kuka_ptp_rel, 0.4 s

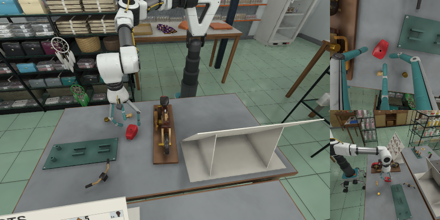R joints 87 47 -103 52 97 -76 115, 664 -539 881, 0 0 -100, -36 -93 0, 59, tips 0 -66 200, 18 11 200, -19 10 200. Torso joints 399. Base. Camera 1154 -423 1411, -71 11 -69, 15 99 0

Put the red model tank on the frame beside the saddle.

PTP_REL {A1 -1.49, A2 -0.80, A3 0.19, A4 -1.67, A5 0.14, A6 1.10, A7 -0.85}
GRIP(55.4)
